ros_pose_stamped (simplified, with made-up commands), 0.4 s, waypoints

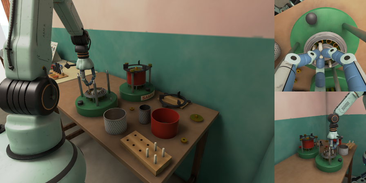R 342 165 175, 0 0 -100, 92 38 0, 3, tips 0 -8 146, 9 5 147, -8 4 146. Base. Camera -246 -485 506, 79 44 -43, 48 -88 -2
pose: {position: {x: 0.3415, y: 0.1648, z: 0.1749}, orientation: {x: -0.555, y: -0.832, z: 0.001, w: 0.000}}
gripper: {position: 0.0028}
thumb: {thumb_x: 0.0000, thumb_y: -0.0080, thumb_z: 0.1461}
index: {index_x: 0.0095, index_y: 0.0054, index_z: 0.1467}
middle: {middle_x: -0.0081, middle_y: 0.0045, middle_z: 0.1465}
base: {forward: 0.0000, left: 0.0000, turn_left: 0.000}

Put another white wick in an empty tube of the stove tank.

pose: {position: {x: 0.3414, y: 0.1648, z: 0.1523}, orientation: {x: -0.555, y: -0.832, z: 0.001, w: 0.000}}
gripper: {position: 0.0031}
thumb: {thumb_x: 0.0000, thumb_y: 0.0061, thumb_z: 0.1377}
index: {index_x: -0.0099, index_y: -0.0056, index_z: 0.1329}
middle: {middle_x: 0.0108, middle_y: -0.0047, middle_z: 0.1335}
base: {forward: 0.0001, left: -0.0001, turn_left: 0.000}
